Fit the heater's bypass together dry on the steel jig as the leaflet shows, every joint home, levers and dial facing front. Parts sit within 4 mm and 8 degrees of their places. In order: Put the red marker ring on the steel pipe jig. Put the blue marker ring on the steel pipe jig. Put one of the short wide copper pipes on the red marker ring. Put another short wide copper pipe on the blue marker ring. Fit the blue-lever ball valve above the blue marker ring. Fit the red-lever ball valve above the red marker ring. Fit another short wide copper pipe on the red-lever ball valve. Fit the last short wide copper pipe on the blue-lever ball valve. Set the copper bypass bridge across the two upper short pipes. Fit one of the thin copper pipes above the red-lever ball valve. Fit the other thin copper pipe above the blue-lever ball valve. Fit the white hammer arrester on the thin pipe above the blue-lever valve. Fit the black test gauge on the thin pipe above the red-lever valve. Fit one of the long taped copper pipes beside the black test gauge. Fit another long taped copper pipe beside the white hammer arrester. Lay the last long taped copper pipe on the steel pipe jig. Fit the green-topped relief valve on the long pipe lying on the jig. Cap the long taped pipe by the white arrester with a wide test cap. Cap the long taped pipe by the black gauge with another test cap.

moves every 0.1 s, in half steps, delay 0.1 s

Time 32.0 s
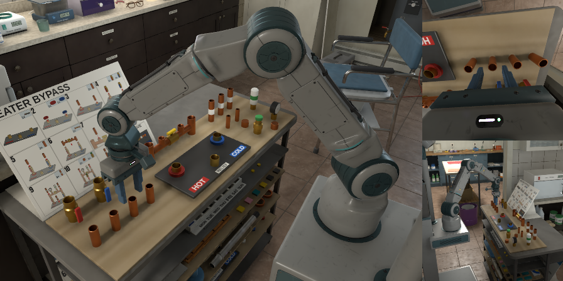C534 R452652413501600501440501420042e526548399

R503532501
R502542499
R499540498
R500528500
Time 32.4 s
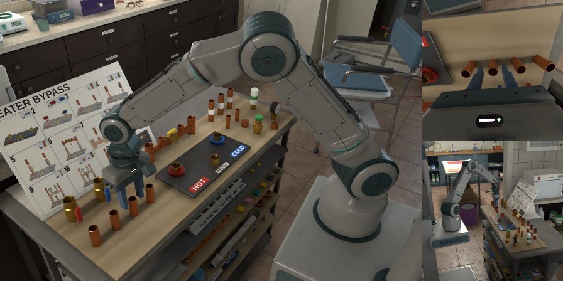C534 R453659413501600501440501420042e524549399

R500516500
R500506500
hold
hold
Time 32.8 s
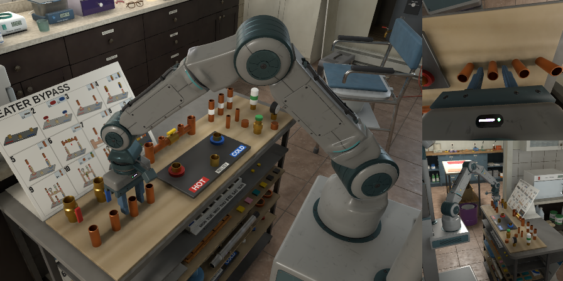C534 R453662413501600501440501420042e522551399

R502498499500500500460
R500498500500500500460
R500500500500500500463
hold
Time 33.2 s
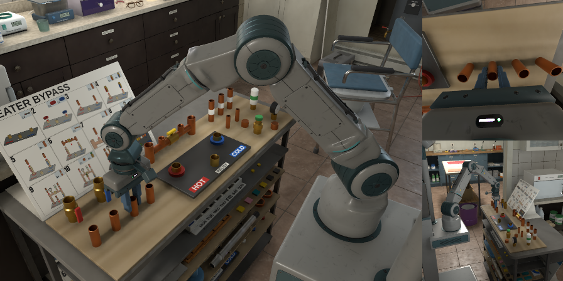C534 R453662413501600501440501420022e522551399

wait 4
R500484500
R501468502
R506444510
R513432521
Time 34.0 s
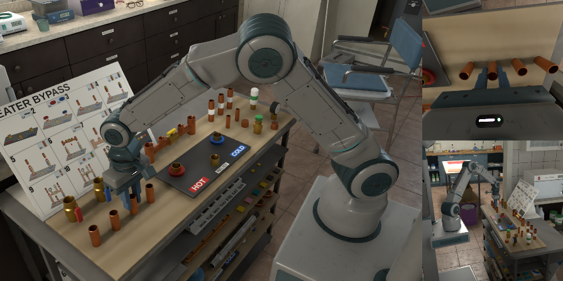C534 R453659413501600501440501420022e524550399

R518430529e535470507
R524440538e533472508
R531462548
R538482560
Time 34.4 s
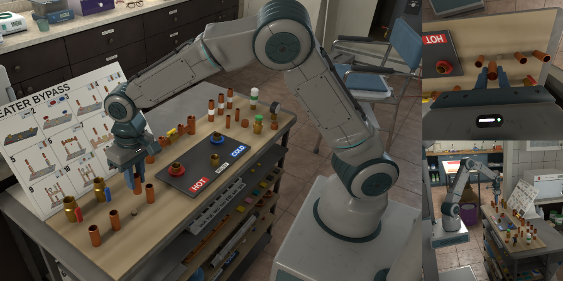C534 R456646418501600500440501420022e531544401

R547496573
R552500580
R555506586
R554512584
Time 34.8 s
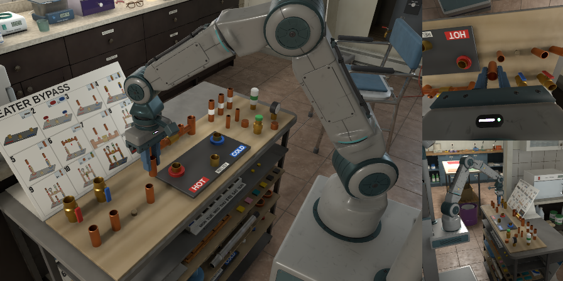C534 R465643433501600500440501420022e537540407

R548514575
R541514563
R526518541
R514522523
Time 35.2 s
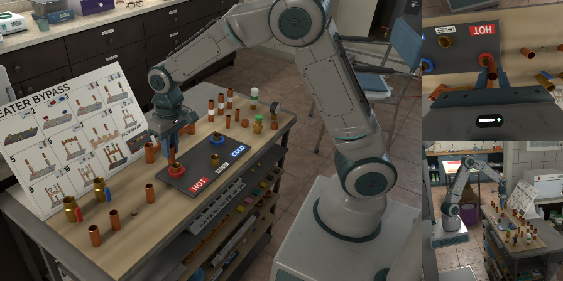C534 R476646448501600500440500420022e540538413

R506516508
hold
hold
hold
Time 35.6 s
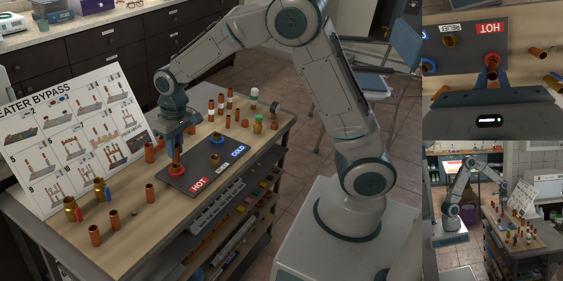C534 R477649451501600500440501420022e539539415

R500508500
R499518498
R499524498
R500522500
R500520500
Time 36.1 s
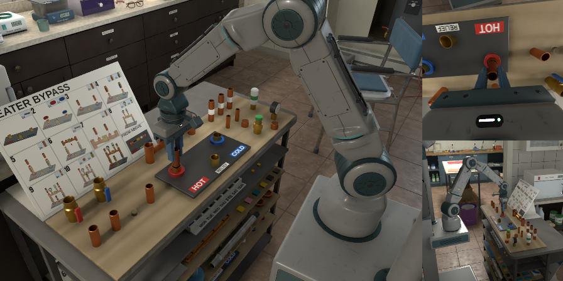C534 R477652451501600500440501420022e537540415

R500522500
R500518500
R500514500
hold
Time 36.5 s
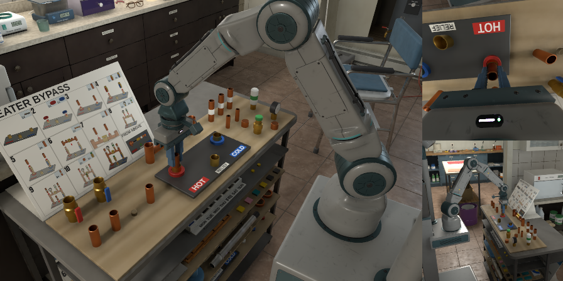C534 R477657451501600500440501420022e535542416

hold
R502504499500500500512
hold
R500502500
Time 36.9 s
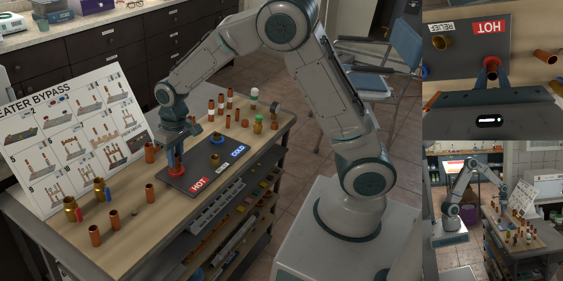C534 R477658451501600500440501420034e535542416

hold
R500496500
R500478500
R500458500
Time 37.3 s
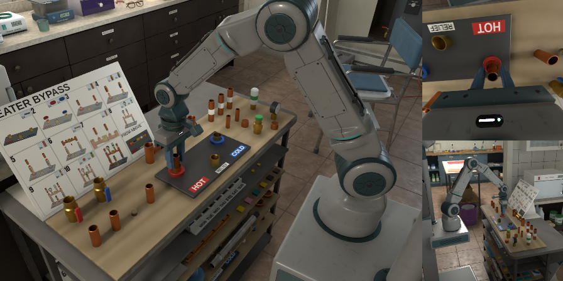C534 R477656451501600500440501420034e535541416

R497450493
R491454482
R475466460
R465480441500500500508
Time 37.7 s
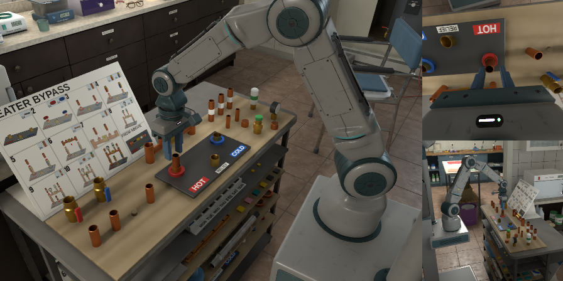C534 R476647449501600500440501420034e539539414

R455496423
R451508417
R454518419
R462522433
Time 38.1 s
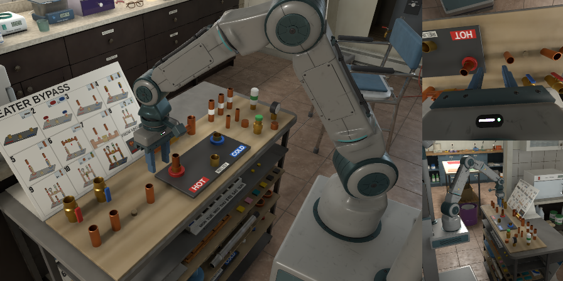C534 R466647433501600501440501420042e537540408

R475524456e476518478
R486524477
R494516492
hold
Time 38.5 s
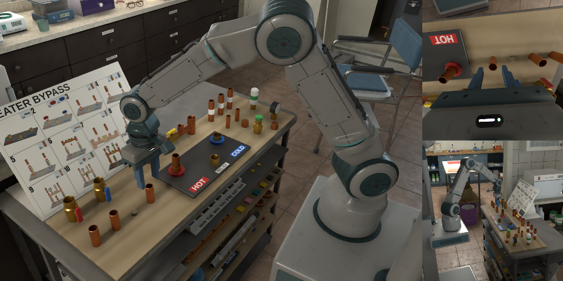C534 R462652425501600501440501420042e532543404

hold
hold
hold
R501500502
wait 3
R500516500499500498500
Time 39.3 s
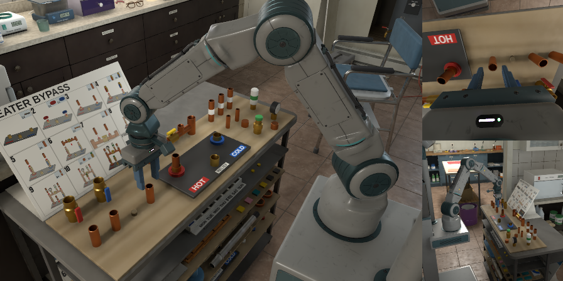C534 R462652425500600501440501420042e531543404

R500532500
R500542500
R500540500
R500530500
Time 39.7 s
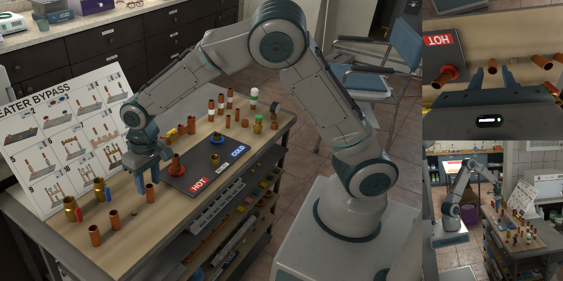C534 R462659425501600500440501420042e527546404

R500518500
hold
hold
R500500500500500500460
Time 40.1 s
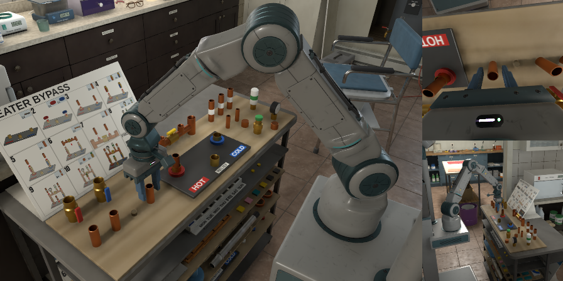C534 R462662425501600500440501420042e526547404

R500500500500500500460
R500500500500500500460
R500500500500500500490
R500498500500500500490
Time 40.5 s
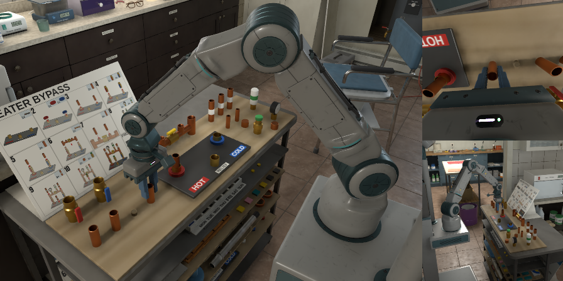C534 R462662425501600500440501420022e526547404

R500498500500500500490
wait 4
R501482502
R504464505
R514448518
R525442535
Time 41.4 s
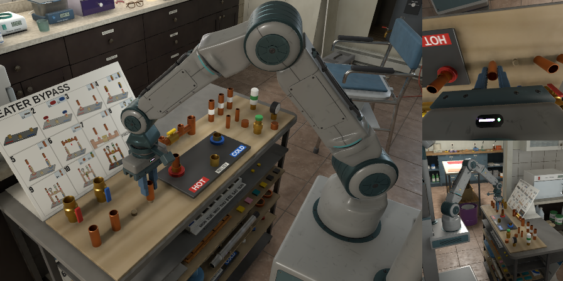C534 R462657425501600500440501420022e530544405

R535434555
R545430568
R549436571
R550448570
